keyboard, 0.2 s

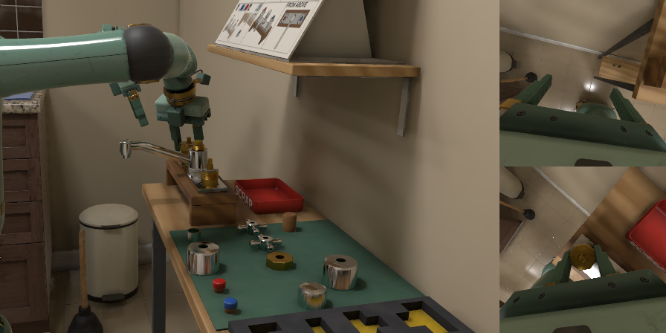R -127 288 1256, 11 94 33, 94 0 -33, 42. L -278 266 1476, 33 94 10, 29 0 -96, 110. Base. Camera 385, 1 25 97, 100 -4 0

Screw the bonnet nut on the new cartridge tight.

R> e25 x10
